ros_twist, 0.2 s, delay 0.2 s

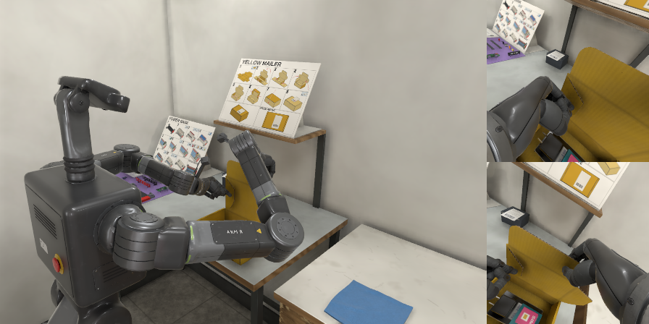R 561 -52 254, 17 23 -96, 98 9 20, 0, tips 17 45 121, 19 57 125, 3 55 124, -13 54 122, -28 54 109. L 534 62 160, 64 -48 -60, -60 -80 0, 0, tips 21 -44 80, 18 -45 124, 6 -43 75, -10 -40 66, -22 -39 60. Base. Camera -276 -806 720, 67 66 -34, 70 -72 0

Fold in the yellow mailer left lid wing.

right_twist: {linear: {x: 0.000, y: 0.000, z: 0.000}, angular: {x: 0.01, y: 0.00, z: 0.01}}
right_gripper: {position: 0.000}
right_thumb: {thumb_x: 0.000, thumb_y: 0.000, thumb_z: 0.000}
right_index: {index_x: 0.000, index_y: 0.000, index_z: 0.000}
right_middle: {middle_x: 0.000, middle_y: 0.000, middle_z: 0.000}
right_ring: {ring_x: 0.000, ring_y: 0.000, ring_z: 0.000}
right_little: {little_x: 0.000, little_y: 0.000, little_z: 0.000}
left_twist: {linear: {x: -0.042, y: 0.033, z: 0.002}, angular: {x: -0.02, y: 0.14, z: -0.45}}
left_gripper: {position: 0.000}
left_thumb: {thumb_x: 0.000, thumb_y: 0.000, thumb_z: 0.000}
left_index: {index_x: -0.001, index_y: -0.008, index_z: 0.001}
left_middle: {middle_x: 0.000, middle_y: 0.000, middle_z: 0.000}
left_ring: {ring_x: 0.000, ring_y: 0.000, ring_z: 0.000}
left_little: {little_x: 0.000, little_y: 0.000, little_z: 0.000}
cmd_vel: {linear: {x: 0.000, y: 0.000}, angular: {z: 0.00}}
